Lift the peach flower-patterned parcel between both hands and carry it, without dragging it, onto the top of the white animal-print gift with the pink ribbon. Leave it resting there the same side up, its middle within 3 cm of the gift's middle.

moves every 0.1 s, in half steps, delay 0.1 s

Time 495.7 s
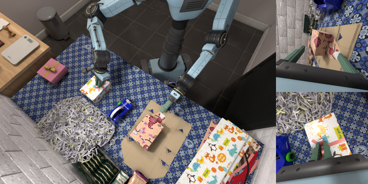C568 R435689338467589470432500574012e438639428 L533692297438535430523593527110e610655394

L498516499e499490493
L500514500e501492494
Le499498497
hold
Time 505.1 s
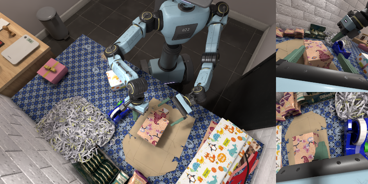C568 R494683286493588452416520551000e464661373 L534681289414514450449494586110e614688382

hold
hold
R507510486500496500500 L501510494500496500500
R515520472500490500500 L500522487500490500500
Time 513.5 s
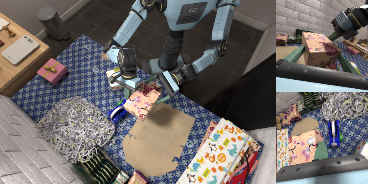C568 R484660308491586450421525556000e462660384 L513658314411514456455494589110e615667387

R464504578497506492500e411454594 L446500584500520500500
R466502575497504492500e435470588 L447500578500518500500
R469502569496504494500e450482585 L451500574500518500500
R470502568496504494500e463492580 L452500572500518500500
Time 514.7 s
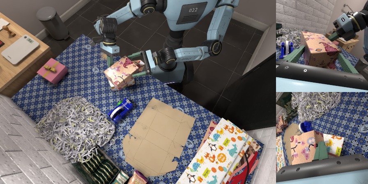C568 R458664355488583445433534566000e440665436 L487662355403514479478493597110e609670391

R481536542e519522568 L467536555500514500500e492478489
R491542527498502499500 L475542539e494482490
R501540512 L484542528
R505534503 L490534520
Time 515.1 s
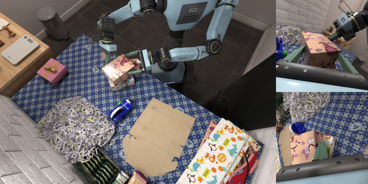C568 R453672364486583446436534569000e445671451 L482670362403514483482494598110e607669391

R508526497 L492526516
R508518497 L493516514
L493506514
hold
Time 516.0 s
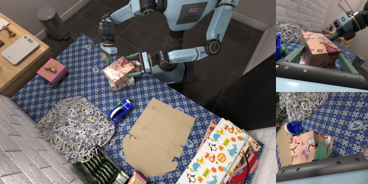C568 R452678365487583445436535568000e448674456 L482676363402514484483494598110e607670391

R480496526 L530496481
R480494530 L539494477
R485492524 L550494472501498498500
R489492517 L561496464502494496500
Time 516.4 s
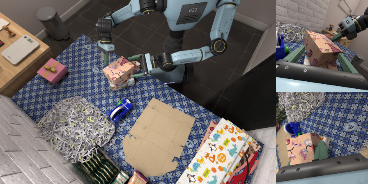C568 R448677370487583445436535568000e450675460 L487675360402514485484494599110e613664386

R493494510 L573506454504488493500
R495496506 L584518446505480489500e562540516
L590528443506474488500
L592534439506470488500
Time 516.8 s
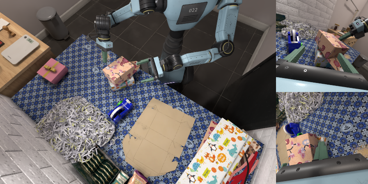C568 R446675372487583445435535568000e451675462 L502676350405520477475492597110e625669387

L590538438507468486500
R500500500 L588538437506468483500
L587538439506468485500
L589536440506468485500e533518519
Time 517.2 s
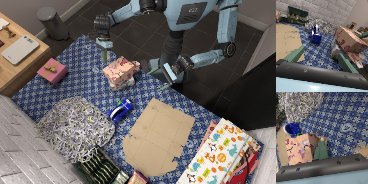C568 R446675372487583445435535568000e451675462 L522684337415531457453492588110e635678393

L593534442506468485500e534510513
L597528442506470485500
L597528446508470484500
L594526447508470484500
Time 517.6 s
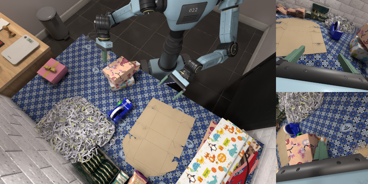C568 R446675372487583445435535568000e451675462 L542691325431542441433495574110e642681397

L580534449506472485500
L564542450505476487500
L535542462504486493500
L510534476502494496500
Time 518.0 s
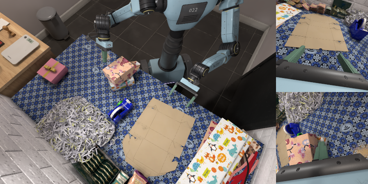C568 R446675372487583445435535568000e451675462 L560698313449552431419499559110e645682398

L499520488
hold
hold
hold
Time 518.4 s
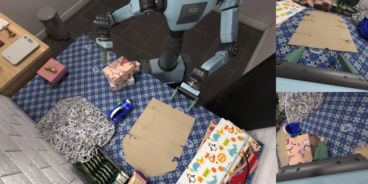C568 R446675372487583445435535568000e451675462 L562703310452553430418500557110e643682398

hold
L496508495
L493516492
L493518492
L494516490
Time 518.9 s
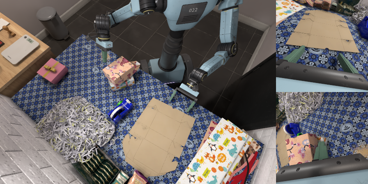C568 R446675372487583445435535568000e451675462 L561705309452553430418500557110e642682398

L492510489
L489506486
L486506479
L483506476
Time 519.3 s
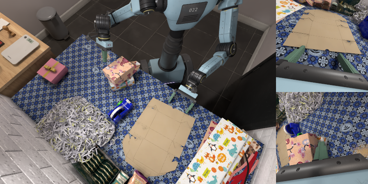C568 R446675373487583445435535568000e451675462 L559706307452553430418500557110e640681397

L481506472
L479506471
L481506472
R500500500 L482506473
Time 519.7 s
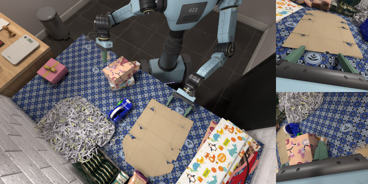C568 R446675372487583445436535568000e451675462 L555706302451553431418500557110e634679394

L483506476
L488506480
L496502491
L503498504
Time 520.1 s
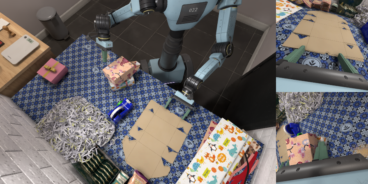C568 R446675373487583445435535568000e451675462 L552706298451553430418500557110e629676391

L511480514
L518462523
L514470516
hold
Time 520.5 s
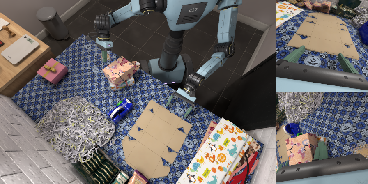C568 R446675373487583445435535568000e451675462 L555701301452553430418500557110e633676392

hold
hold
hold
R500494500 L500494500e504490497
R500486500e501486498 L500486500e504482497
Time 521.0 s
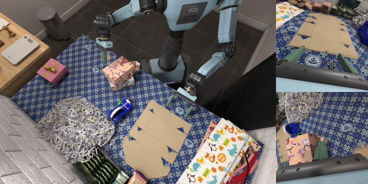C568 R446675373487583445436535568000e451675462 L555701301452553430418500557110e634677392

R500476500e501476498 L500474500e501474498
R500468500e500466500 L500468500e500466500
R500458500e498458499 L500458500e500460500
R500450500e496456495 L500450500e501456498
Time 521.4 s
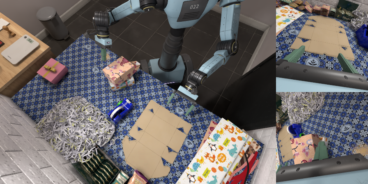C568 R446669372487583445436535568000e451671462 L555695301452553430418500557110e634671392

R500450500e496456495 L500450500e501456498
R500456500e499458497 L500454500e500458500
R500460500e500458500 L500458500e500458500
R500460500e500458500 L500460500e500458500
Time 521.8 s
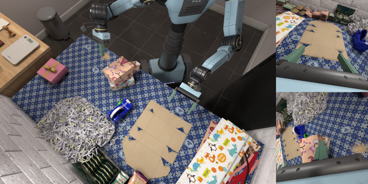C568 R446659373487583445436535568000e450661461 L555685301452553430418500557110e635662391

R500458500e498458499 L500460500e500458500
R500460500e500460500 L500460500e500460500
R500462500e500460500 L500462500e500460500
R500460500e500460500 L500460500e500460500
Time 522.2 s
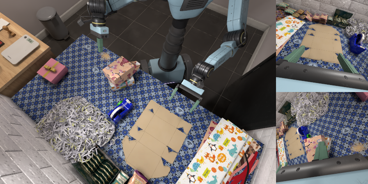C568 R446650373487583445436535568000e450652461 L555676301452553430418500557110e635653391

R500460500e500460500 L500460500e499460502
R500458500e501458498 L500458500e500460500
R500460500e500460500 L500460500e500460500
R500462500e500460500 L500462500e500460500
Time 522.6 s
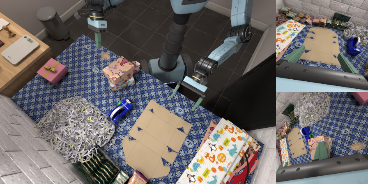C568 R446641373487583445436535568000e450643461 L555667301452553430418500557110e635644391

R500462500e500460500 L500462500e500460500
R500460500e500460500 L500460500e500460500
R500460500e500460500 L500460500e500460500
R500462500e500460500 L500462500e500460500
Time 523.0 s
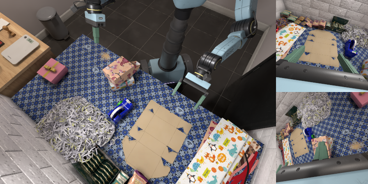C568 R446632373487583445436535568000e450635461 L555658301452553430418500557110e635636391

R500460500e500460500 L500460500e500460500
R500460500e500460500 L501460498e499460502
R500460500e501460498 L500460500e499460502
R500460500e500460500 L500460500e500460500
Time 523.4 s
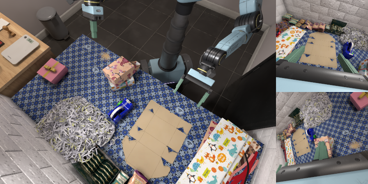C568 R446624373487583445436535568000e450626461 L555650301452553430418500557110e635627391

R500464500e502462501 L500462500e500460500
R500474500e506466505 L500474500e498464504
R500484500e506476505 L500484500e498476504
Le499490502
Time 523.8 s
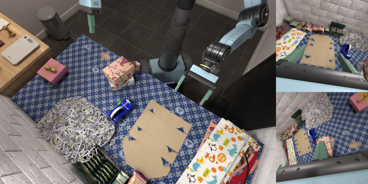C568 R446617372487583445435535568000e451618462 L555643301452553430418500557110e635619392

R500498500
hold
hold
hold
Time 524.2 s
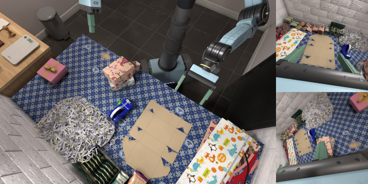C568 R446617372487583445435535568000e451617462 L555643301452553430418500557110e634617392

R515506492 L500498500
R530518481501500503500
R539538464502502505500
R540556448502504510510
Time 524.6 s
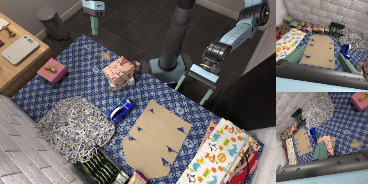C568 R450619370486583446435534568000e451617461 L555642301452553430418500557110e634617392

R543572448500506513507
R546578454499508515515
R554580469498510517500
R560580484497512519514e512524468
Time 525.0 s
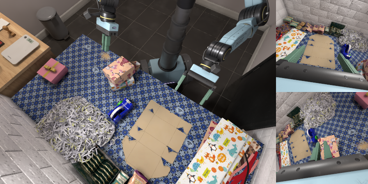C568 R460635359475581447436527572015e449616455 L555642301452553430418500557110e634617392

R569574502495512518500e525538473
R575568516495512518510e537548481
R578564528495512518500e549554487
R578560533493512519510e562558493
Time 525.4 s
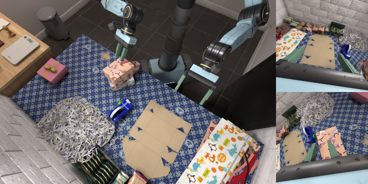C568 R474651360459575448440521577036e453624449 L555642301452553430418500557110e634617392

R577558537493514519500
R578556540493514519511
R578554540494512520500
R576556541494512521504e605550531
